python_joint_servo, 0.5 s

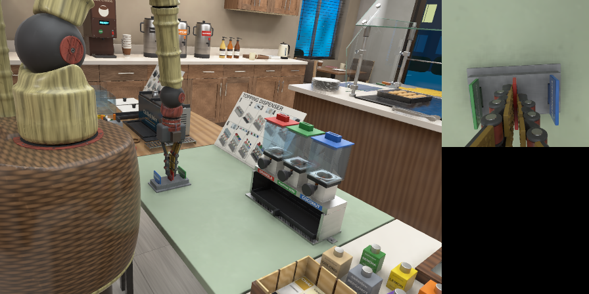R joints -19 23 49 97 1 10 118, 440 140 818, -1 0 -100, -98 18 1, 3. Torso joints 333. Base. Camera -195 -728 1337, 67 65 -36, 72 -69 8
arm.servo_j([-0.326, 0.407, 0.859, 1.694, 0.018, 0.182, 2.065])
arm.gripper.move(0.003)
torso.move(0.333)
base.move(0.000, 0.000, 0.000)

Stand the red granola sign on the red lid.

arm.servo_j([-0.194, 0.255, 0.765, 1.770, -0.061, 0.357, 2.006])
arm.gripper.move(0.000)
